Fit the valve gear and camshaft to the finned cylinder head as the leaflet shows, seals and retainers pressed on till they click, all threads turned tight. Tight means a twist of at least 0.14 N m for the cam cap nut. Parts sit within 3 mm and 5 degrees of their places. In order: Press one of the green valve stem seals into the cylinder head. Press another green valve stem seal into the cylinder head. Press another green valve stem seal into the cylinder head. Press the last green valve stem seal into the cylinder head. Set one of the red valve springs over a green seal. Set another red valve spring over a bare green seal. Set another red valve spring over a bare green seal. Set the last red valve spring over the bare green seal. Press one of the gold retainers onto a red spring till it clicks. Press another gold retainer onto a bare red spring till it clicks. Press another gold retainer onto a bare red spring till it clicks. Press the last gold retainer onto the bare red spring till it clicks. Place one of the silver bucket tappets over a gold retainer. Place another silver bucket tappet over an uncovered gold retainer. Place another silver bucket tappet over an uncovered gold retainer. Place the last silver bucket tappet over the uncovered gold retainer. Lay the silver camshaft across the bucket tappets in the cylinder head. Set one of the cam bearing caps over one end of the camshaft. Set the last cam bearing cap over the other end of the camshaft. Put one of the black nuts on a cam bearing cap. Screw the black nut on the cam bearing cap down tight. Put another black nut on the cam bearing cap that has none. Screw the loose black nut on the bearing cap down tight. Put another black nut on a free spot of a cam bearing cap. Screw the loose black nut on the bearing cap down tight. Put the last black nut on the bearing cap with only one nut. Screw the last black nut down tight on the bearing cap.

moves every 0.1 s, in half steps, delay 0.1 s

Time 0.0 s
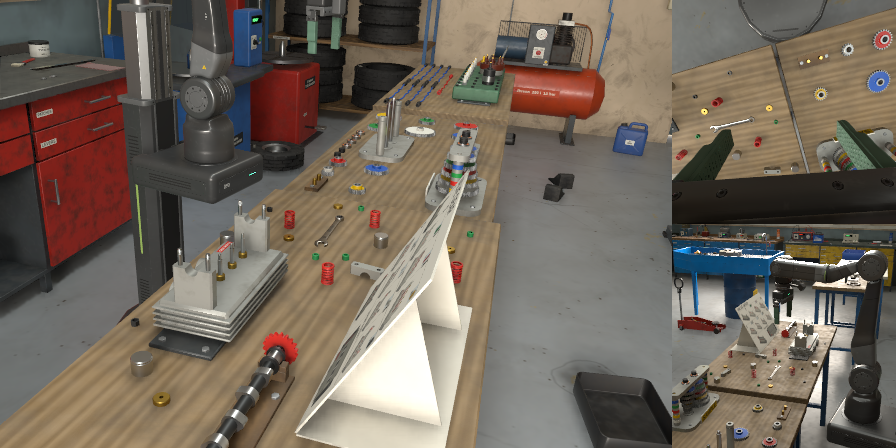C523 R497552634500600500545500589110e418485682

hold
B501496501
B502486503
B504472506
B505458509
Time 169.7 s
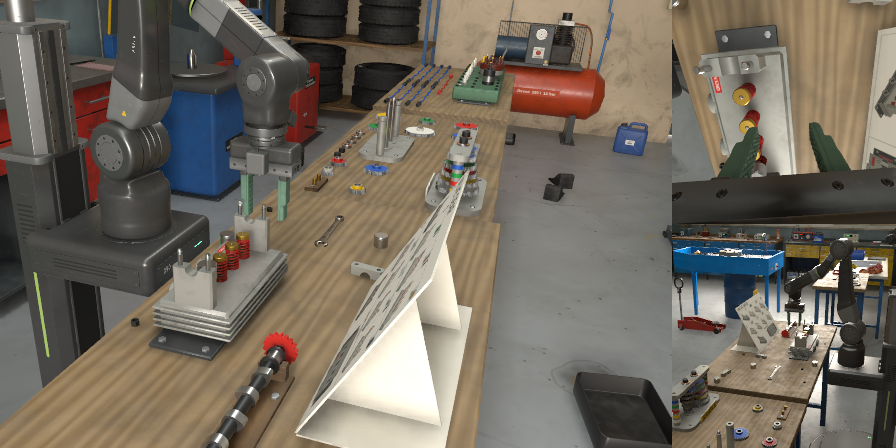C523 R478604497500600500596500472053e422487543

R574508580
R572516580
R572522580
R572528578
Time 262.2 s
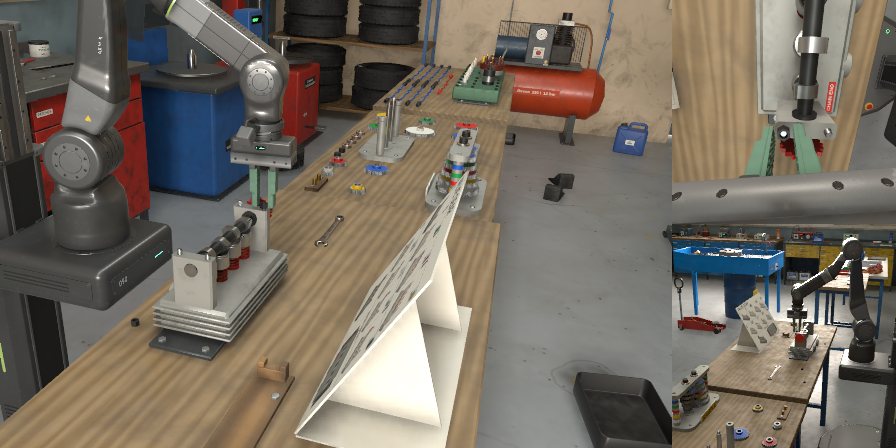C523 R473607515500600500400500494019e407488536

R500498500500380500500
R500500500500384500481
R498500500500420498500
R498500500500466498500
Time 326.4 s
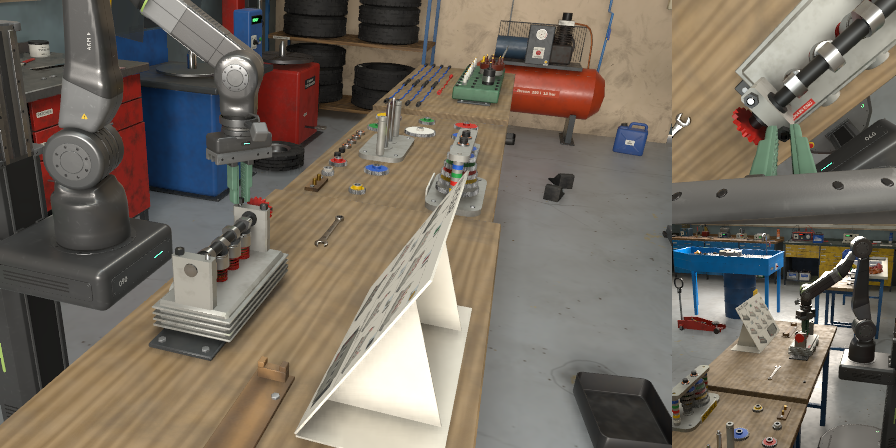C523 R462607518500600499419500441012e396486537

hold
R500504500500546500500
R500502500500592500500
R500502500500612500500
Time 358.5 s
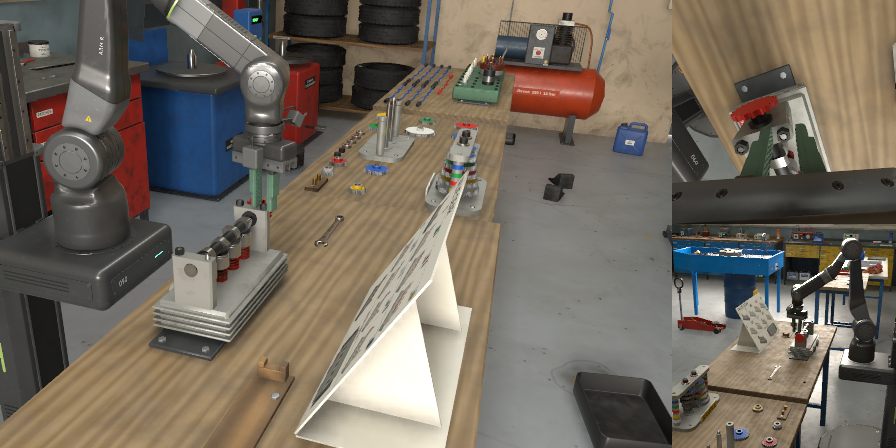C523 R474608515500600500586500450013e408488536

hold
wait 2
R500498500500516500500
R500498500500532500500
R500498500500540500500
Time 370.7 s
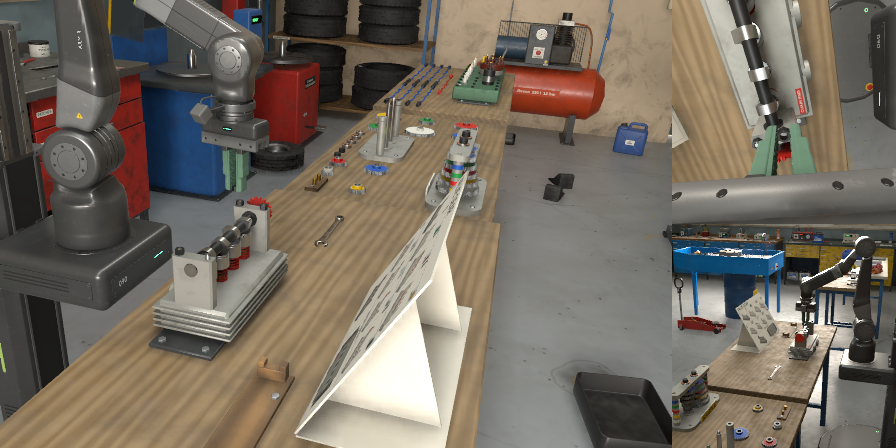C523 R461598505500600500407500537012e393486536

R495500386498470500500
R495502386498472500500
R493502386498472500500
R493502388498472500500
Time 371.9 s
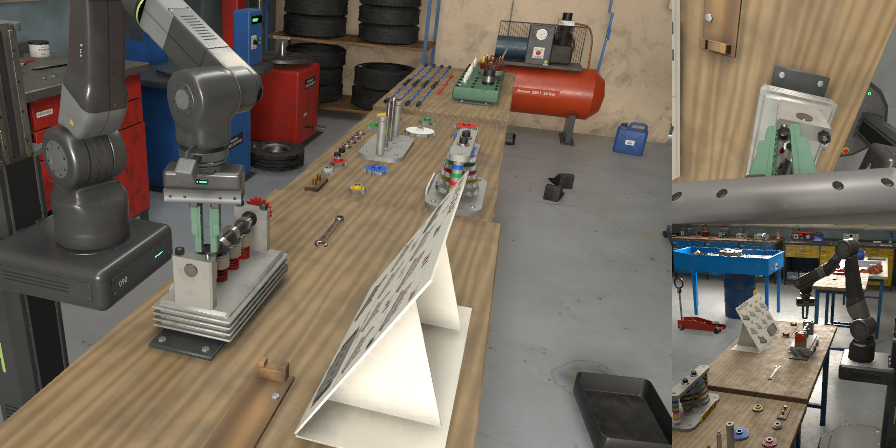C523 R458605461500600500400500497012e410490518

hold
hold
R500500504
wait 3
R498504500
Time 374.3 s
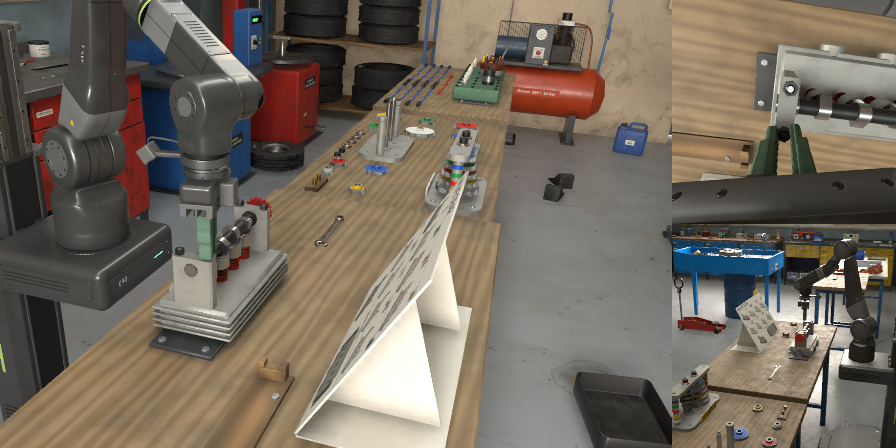C523 R458607461499600500527500596012e412491517

R500502502500614500500
R500502502500614500500
R500502502500614500500
R500502502500614500500
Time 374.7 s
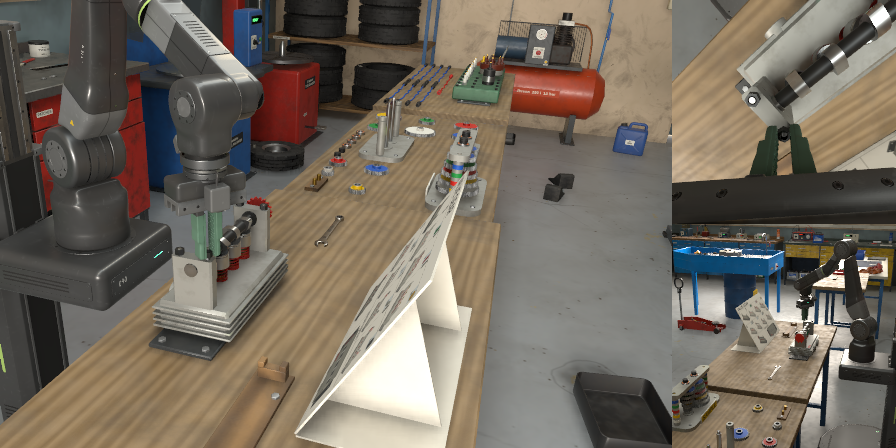C523 R458607461500600501584500554012e412491517

R500502502500614500500
R500502502500614500500
R500502502500614500500
R500502502500614500500
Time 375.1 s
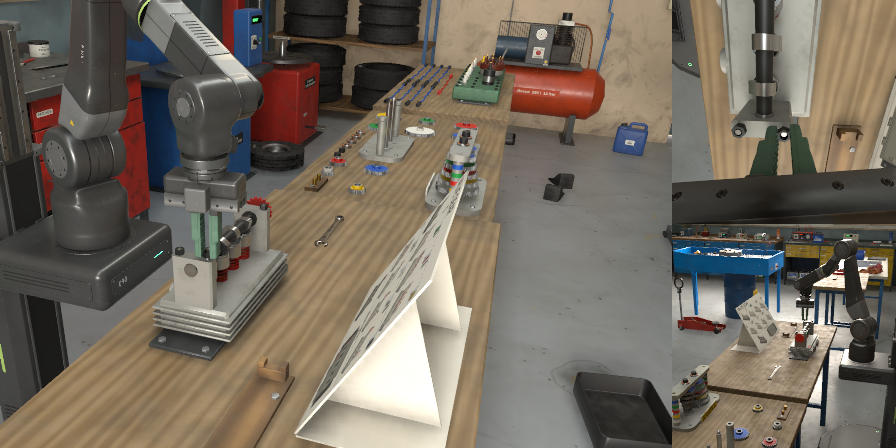C523 R458607461500600501597500475012e412491517

R500502502500614500500
R500502502500614500500
R500502502500612500500
R500502502500612500500
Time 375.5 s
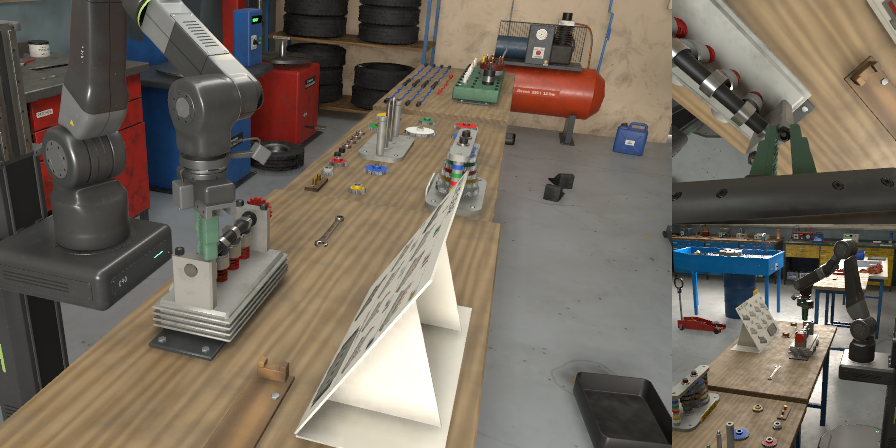C523 R458607461500600500547500412012e412491517

R500502502500606500500
R500502502500570498500
hold
hold
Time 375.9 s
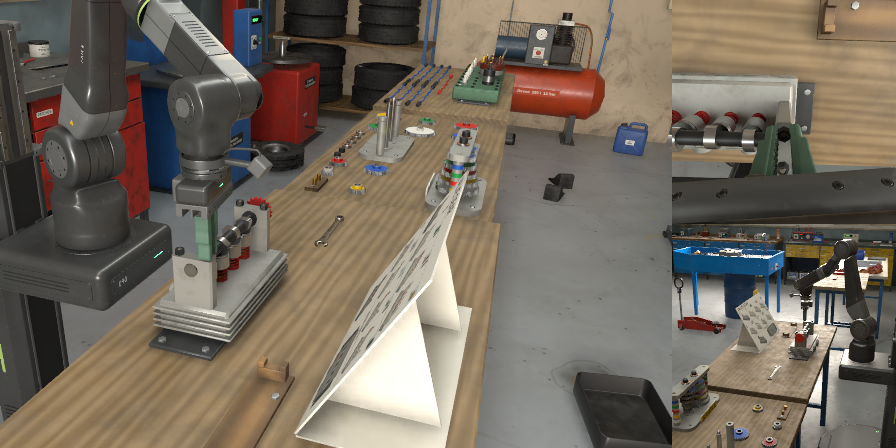C523 R458607461501600500479500402012e411491517

hold
R500500502
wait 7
R500500502500500500510
R500500502500500500507
hold
hold
hold
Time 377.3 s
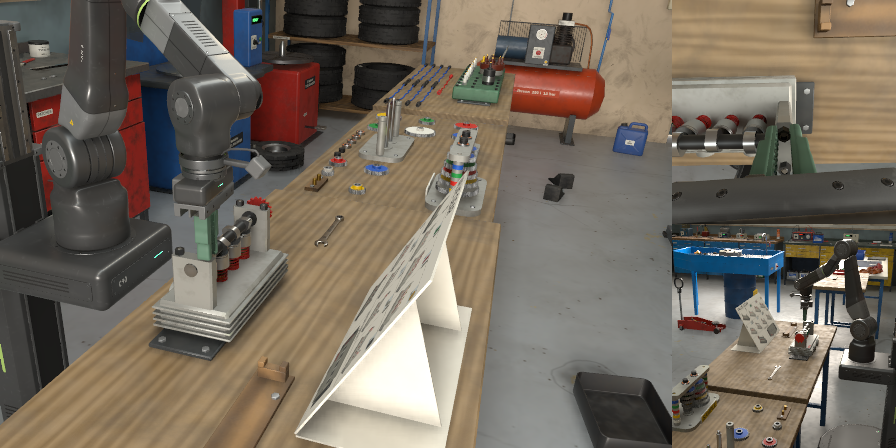C523 R458607461501600500478500402016e411491517

hold
R498498500500490500500
R498496500500448500500
R500496502500406500500
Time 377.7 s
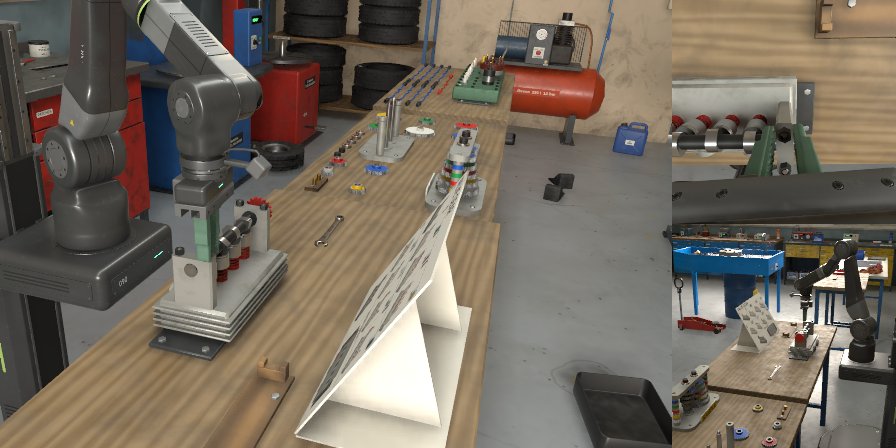C523 R458607461501600500481500402019e411491517

R500498502500384500500
R498500502500380500500
R498500502500382500500
R498498502500382500500
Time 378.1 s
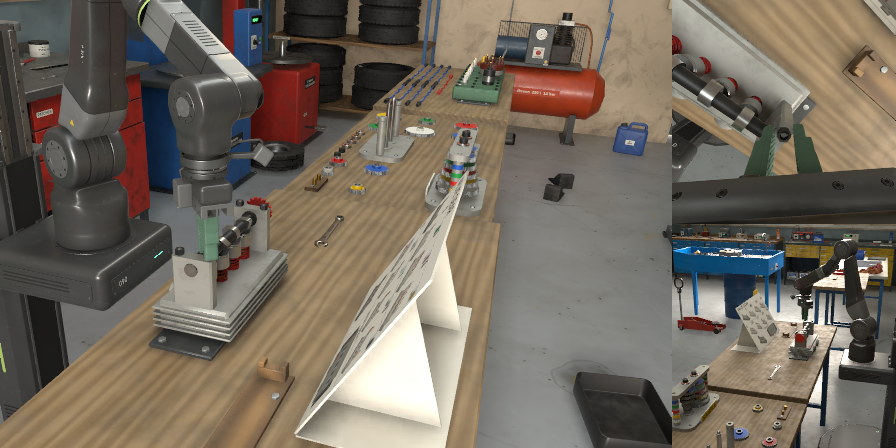C523 R458607461500600501555501416019e411491517

R500498502500380500500
R500498502500380500500
R500500502500382500500
R498500500500382498500
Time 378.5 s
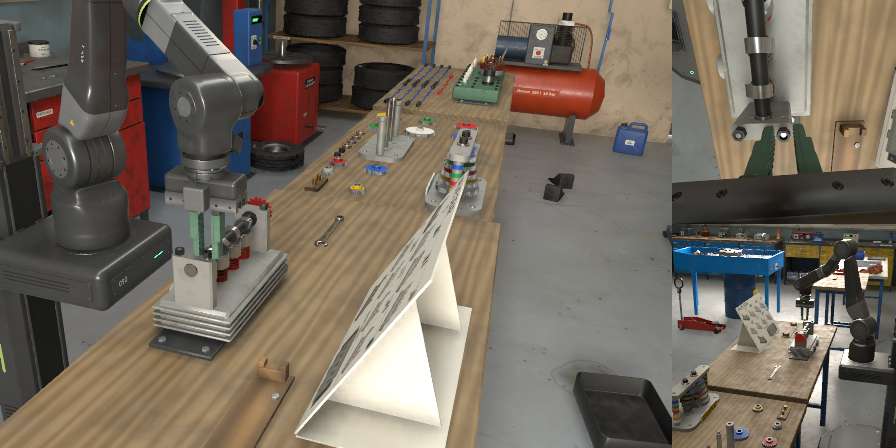C523 R458607461499600501600501499019e412491517

R498500500500380500500
R498498502500380500500
R500498502500382500500
R498498502500382500500
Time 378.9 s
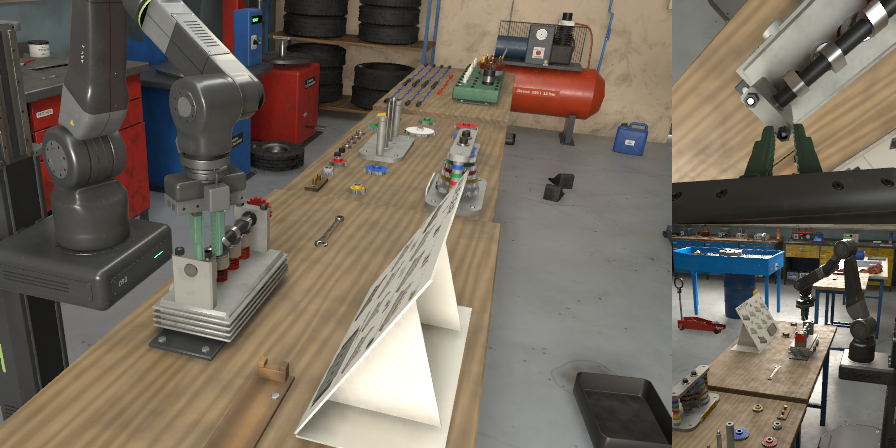C523 R458607461499600500573500568019e412491517

R498500502500382500500
R498500502500380500500
R500500502500380500500
R500498502500382500500
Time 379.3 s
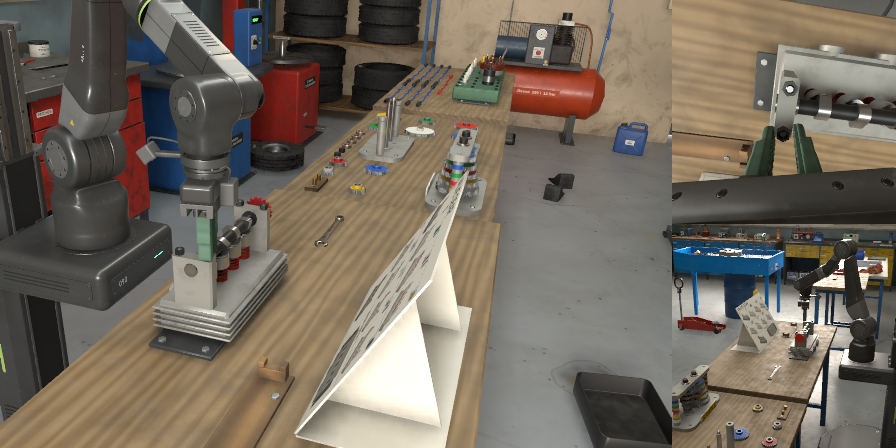C523 R458607461499600500495500600019e412491517

R498498500500382500500
R498498500500380500500
R498500502500380500500
R500500502500382498500
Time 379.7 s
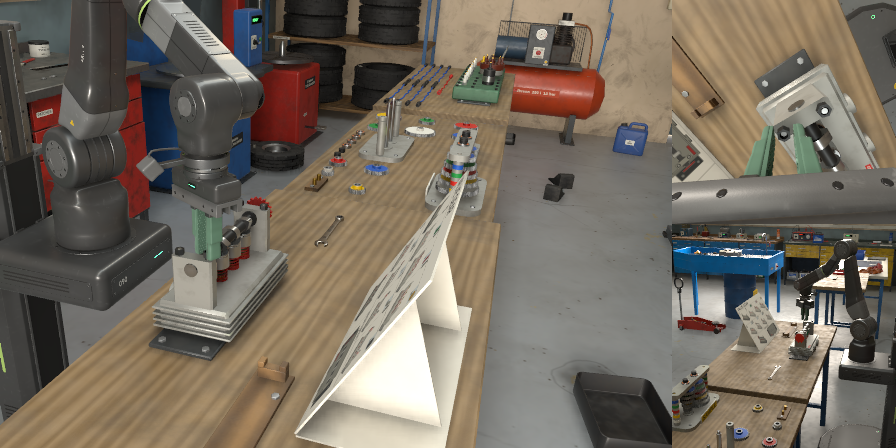C523 R458607461499600500420500560019e411491517

R500498502500382498500
R498498500500392500481
R498500502498434500500
hold
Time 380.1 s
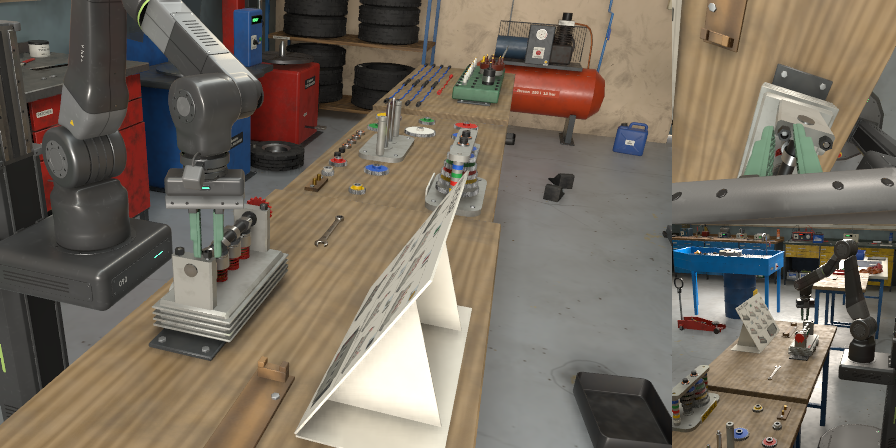C523 R458607461500600500402500480019e411491517

R500498502500496500500
hold
hold
R500498500500512498500
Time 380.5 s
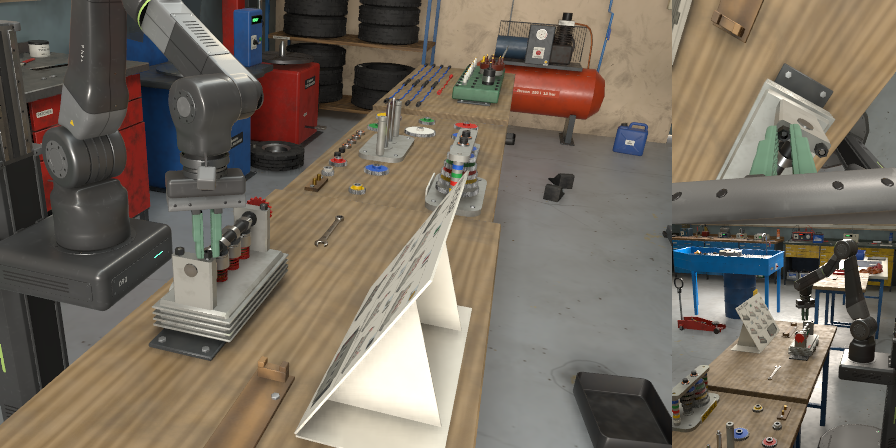C523 R458607461500600500405500470012e411491517

R500498500500554498500
R500498500500596500500
R500498500500616500500
R500498500500620500500
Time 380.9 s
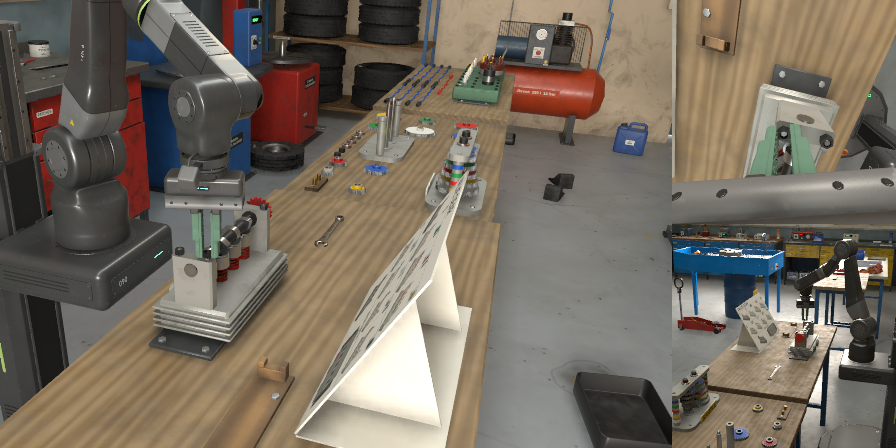C523 R458607461500600500400500506012e411491517

R500498500500620500500
R498498502500620500500
R498498502500620500500
R498498502500618500500
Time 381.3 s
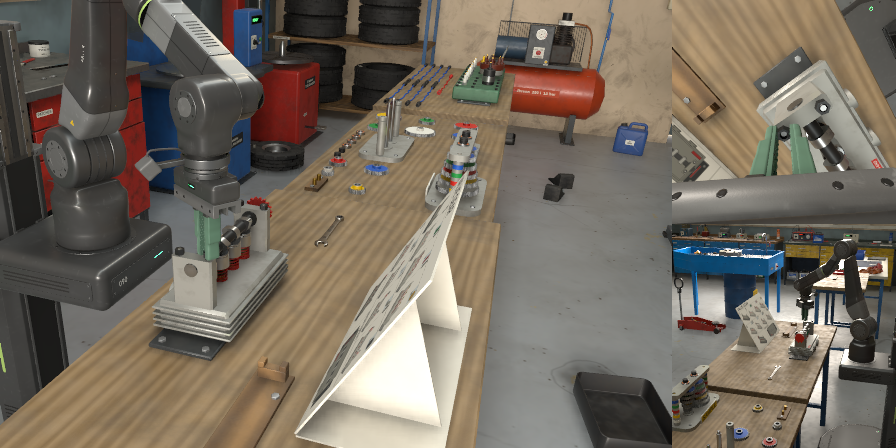C523 R458607461500600500450500587012e411491517

R498498502500618500500
R498498502500620500500
R498498502500620500500
R498498502500620500500
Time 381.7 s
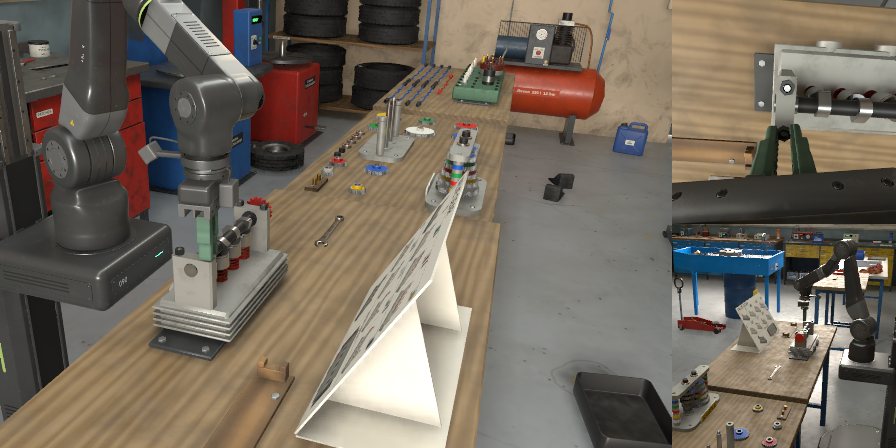C523 R458607461500600500534500594012e412491517

R498498504500620500500
R498498504500620500500
R498498504500618500500
R500498504500618500500
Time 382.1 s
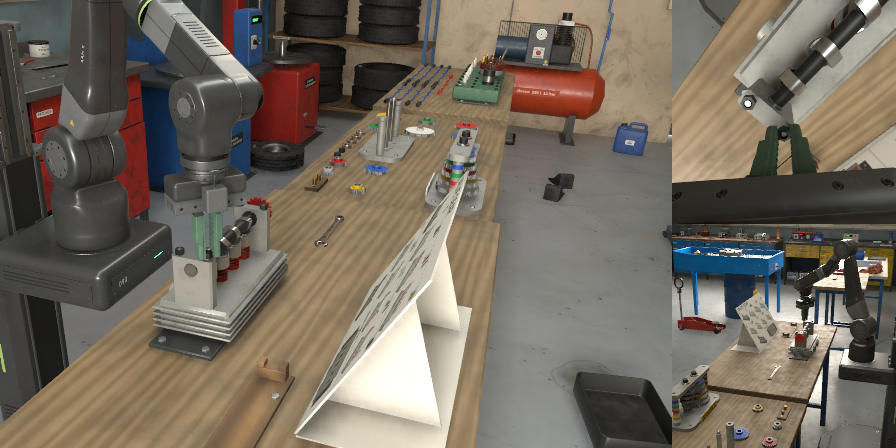C523 R458607461500600500590500544012e412491517

R500498504500620500500
R500498504500620500500
R500498504500620500500
R500498504500620498500
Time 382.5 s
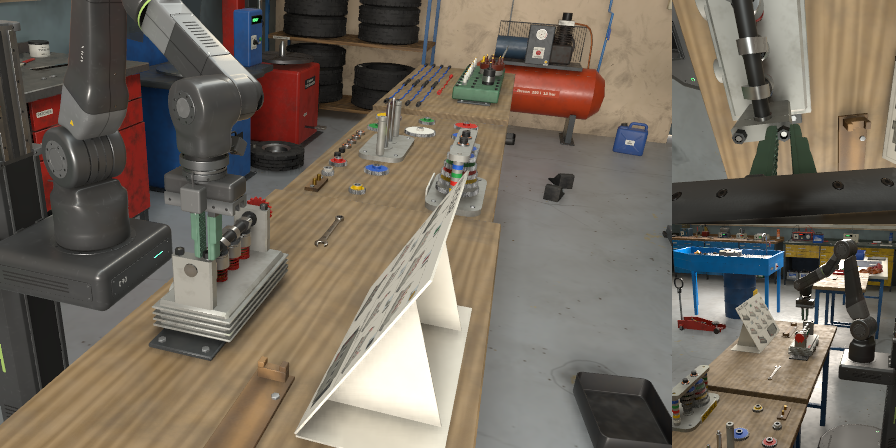C523 R458607461500600500586500449012e412491517

R500498504500620498500
R502498504500618500500
R502498502500618500500
R502498502500608498500
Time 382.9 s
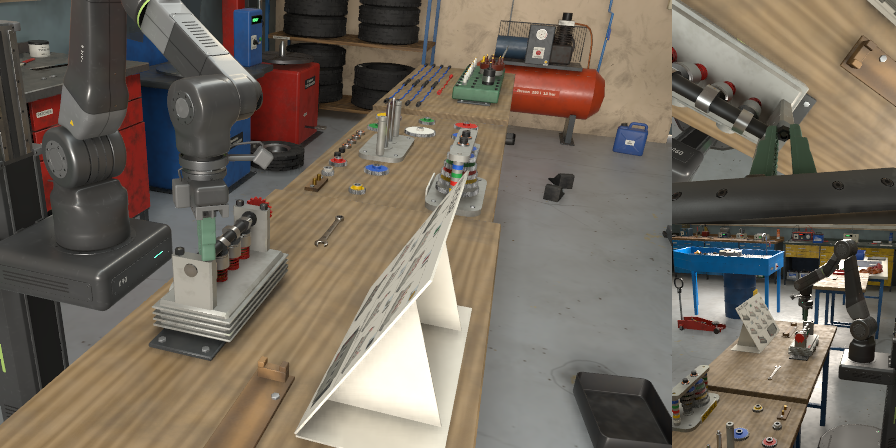C523 R457607461500600500516500401012e412491517

R502498502500566498500
R502498502500524498500
hold
hold
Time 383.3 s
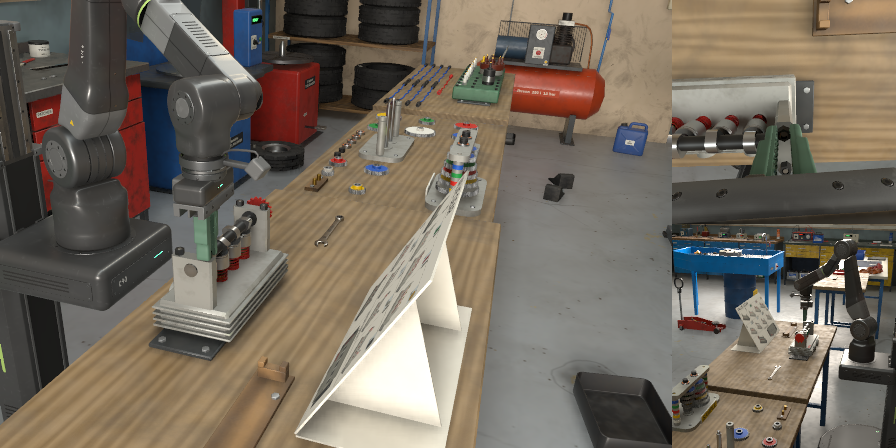C523 R457607461500600500476500403012e411491517

R502498502500500500510
R502498502500500500507
R502498502500498498500
hold
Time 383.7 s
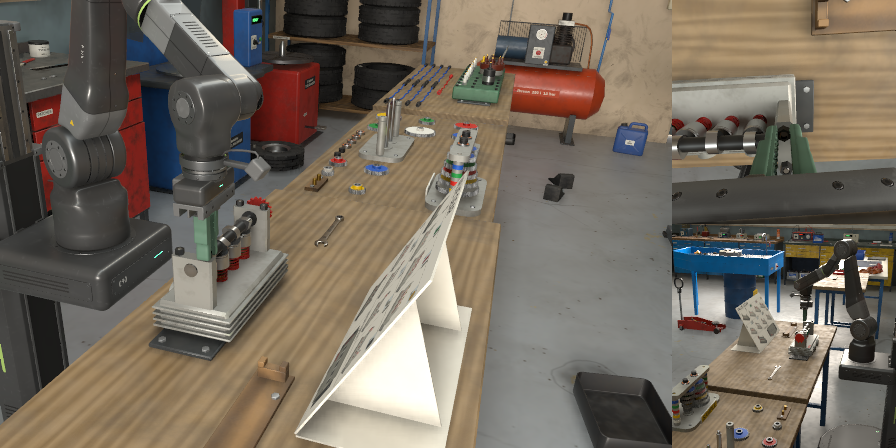C523 R458607461500600500475500403018e411491517

hold
hold
R498498500500488500500
R498498500500446500500
